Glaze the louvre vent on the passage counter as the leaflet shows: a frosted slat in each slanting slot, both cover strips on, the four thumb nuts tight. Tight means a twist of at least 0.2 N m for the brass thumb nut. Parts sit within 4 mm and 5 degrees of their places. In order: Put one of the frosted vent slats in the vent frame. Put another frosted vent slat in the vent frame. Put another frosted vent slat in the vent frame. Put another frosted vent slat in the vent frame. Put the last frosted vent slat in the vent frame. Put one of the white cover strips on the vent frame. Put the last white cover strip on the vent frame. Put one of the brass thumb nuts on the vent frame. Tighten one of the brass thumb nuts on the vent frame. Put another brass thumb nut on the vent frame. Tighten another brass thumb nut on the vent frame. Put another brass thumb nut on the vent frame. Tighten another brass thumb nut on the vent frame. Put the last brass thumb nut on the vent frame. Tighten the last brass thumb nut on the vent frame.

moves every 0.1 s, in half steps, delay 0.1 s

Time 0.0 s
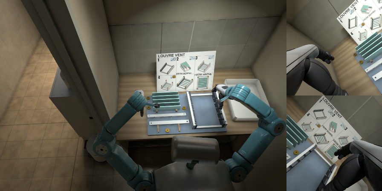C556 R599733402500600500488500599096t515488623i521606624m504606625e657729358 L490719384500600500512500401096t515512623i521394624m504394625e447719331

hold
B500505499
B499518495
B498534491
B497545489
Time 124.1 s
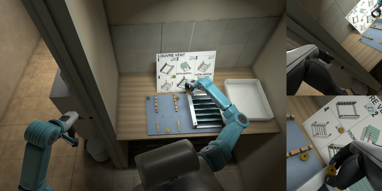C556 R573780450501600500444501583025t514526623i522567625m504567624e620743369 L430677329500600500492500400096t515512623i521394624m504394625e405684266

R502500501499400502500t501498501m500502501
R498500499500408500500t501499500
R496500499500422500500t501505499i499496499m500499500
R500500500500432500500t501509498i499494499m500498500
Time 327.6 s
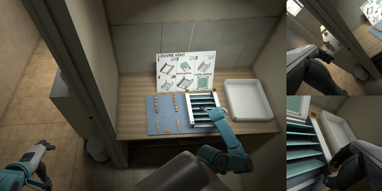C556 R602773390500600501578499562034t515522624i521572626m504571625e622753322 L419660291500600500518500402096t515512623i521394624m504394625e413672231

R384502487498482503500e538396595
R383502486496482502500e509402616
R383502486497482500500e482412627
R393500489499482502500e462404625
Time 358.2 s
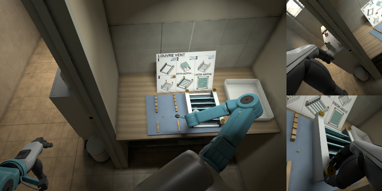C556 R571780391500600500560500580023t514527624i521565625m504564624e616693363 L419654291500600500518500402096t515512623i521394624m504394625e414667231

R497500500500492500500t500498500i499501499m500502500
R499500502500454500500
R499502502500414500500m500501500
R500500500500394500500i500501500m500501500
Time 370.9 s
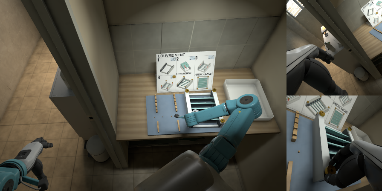C556 R570780391500600500560500580020t515529624i521564625m504563625e616694364 L419654291500600500518500402096t515512623i521394624m504394625e414667231

hold
Rt501506499
Ri500495499
hold
R500502500500492500500t501505499i500496499
R500502500500454500500t500502500i500499500m500499500
R499502502500414500500t500499500i500501500m500501500
R499500502500394500500i500502500m500502500
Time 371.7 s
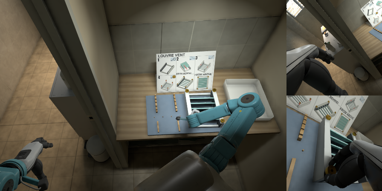C556 R570780392500600500541500591020t515528625i522563625m504563625e616690363 L419654291500600500518500402096t515512623i521394624m504394625e414667231

R498498499502388501500t499499500i500503500m500503500
R501498498502388501500t499498500i500503500m500503500
R501498498500388500500t499498499m500503500
R501500498500390500500
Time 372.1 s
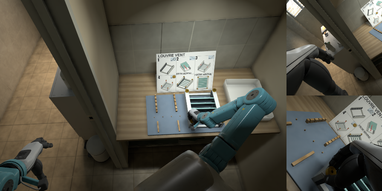C556 R569780392499600501463499593026t515525625i522566625m504566625e616673357 L419654291500600500518500402096t515512623i521394624m504394625e414667231

R504502498500392500500t500502500i500499500m500499500
R506502499498390499500t501505500e552562468
R504502501498398499500t501501500
R499498502500470500500t501501500
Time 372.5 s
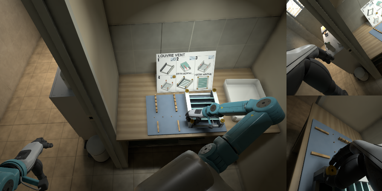C556 R570781391500600500405500530023t515527624i522566625m504565625e626682349 L419654291500600500518500402096t515512623i521394624m504394625e414667231

R499500502500556500500t500504500i499498500m500498500
R497498500499602502500t501509498i499495499m500497499
R496498502500612503500t501512497i499493498m500496498
R496500502502612501500m500497499
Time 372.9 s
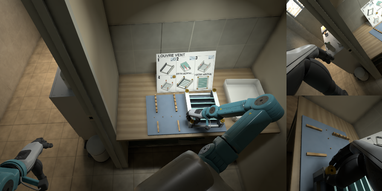C556 R570780391499600500436500577020t514528624i521564625m504563625e620673352 L419654291500600500518500402096t515512623i521394624m504394625e414667231

R499500502501612498500t503512497i500494499
R499500502498614499500i500495499m500498500
R500500503500614500500t502510498i500496499
R502500501500612500500t501504499i500498499m500499499
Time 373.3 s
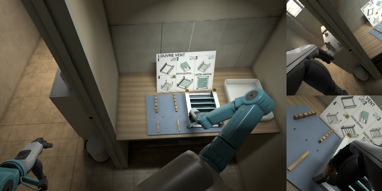C556 R570780392499600500503500600020t514528624i521563625m504563625e616675358 L419654291500600500518500402096t515512623i521394624m504394625e414667231

R500500500498602499500t499500500i500500499m500500499
R498500499498530499500t500499500m500501500
R497500500501444498500t500499500i500501500m500502500
R499498502503400500500t501498500i500502500m500503500
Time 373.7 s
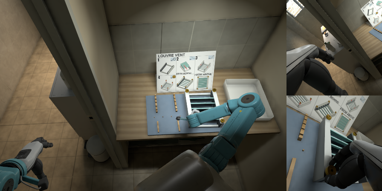C556 R570781392500600500534500594023t514526624i521564624m504563624e617686361 L419654291500600500518500402096t515512623i521394624m504394625e414667231

R498498499500390500500
R498500499500386500500t500498499e498432472
R498500499499386502500
R501500498499390502500t500500499m500501500
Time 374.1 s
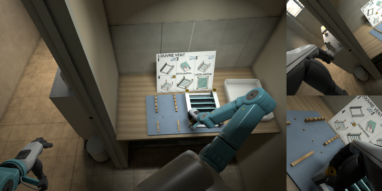C556 R569780392500600501455499589027t514524624i521566624m504566624e617672355 L419654291500600500518500402096t515512623i521394624m504394625e414667231

R504500498500396500500t501500501i500502501m500501501
R506502499500396497500t501503501i500499501m500499501
R503502500498396499500t501503501i500498501e539568483
R500500500500450500500t501505500i500496500m500497500
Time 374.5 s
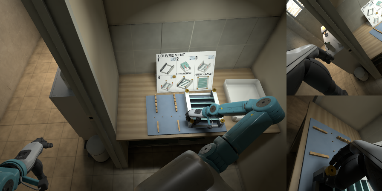C556 R570781391501600500406501533025t515526624i521567626m504566625e626681349 L419654291500600500518500402096t515512623i521394624m504394625e414667231

R497498500500536503500i500498499m500499499
R497498500499592502500t501507498i500496498m500499499
R497498500499610502500t501509497i500495498m500498499
R496500502500612500500t501510497
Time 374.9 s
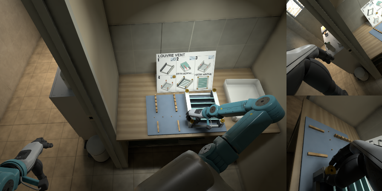C556 R570780391499600500431500573020t515529624i521564624m504564624e620673352 L419654291500600500518500402096t515512623i521394624m504394625e414667231

R498500503500612500500
R500500503500612500500t502511498i499496500m500498500
R500500503500612500500
R502500501500612497500t501505499i500498500m500499500
